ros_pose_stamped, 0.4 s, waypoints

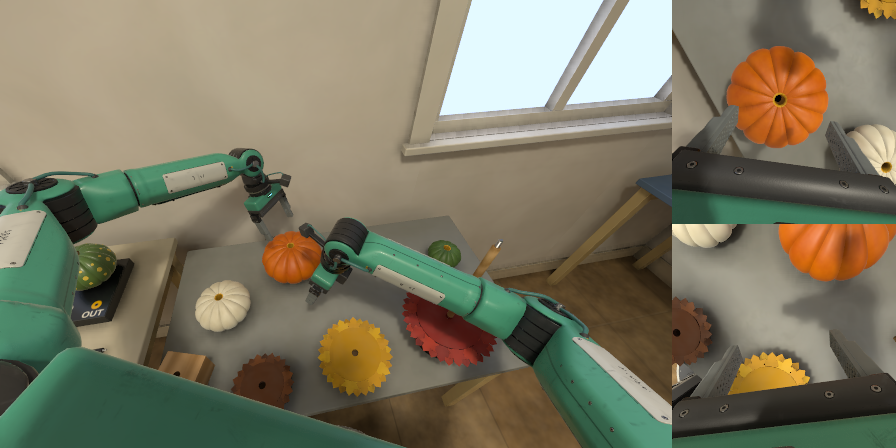R 481 148 190, 7 30 -95, 97 -22 0, 99. L 633 322 205, -8 -32 -94, -98 19 2, 99. Base. Camera 134 22 791, 67 17 -72, 24 -97 0
right_pose: {position: {x: 0.4814, y: 0.1477, z: 0.1896}, orientation: {x: -0.773, y: -0.615, z: -0.121, w: 0.099}}
right_gripper: {position: 0.0990}
left_pose: {position: {x: 0.6327, y: 0.3223, z: 0.2046}, orientation: {x: 0.629, y: -0.759, z: 0.101, w: 0.135}}
left_gripper: {position: 0.0991}
base: {forward: 0.0000, left: 0.0000, turn_left: 0.000}

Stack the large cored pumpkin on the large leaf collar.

right_pose: {position: {x: 0.6015, y: 0.1908, z: 0.1193}, orientation: {x: -0.787, y: -0.590, z: -0.142, w: 0.114}}
left_pose: {position: {x: 0.6606, y: 0.4058, z: 0.1210}, orientation: {x: 0.596, y: -0.782, z: 0.112, w: 0.143}}
base: {forward: 0.0001, left: -0.0002, turn_left: 0.000}
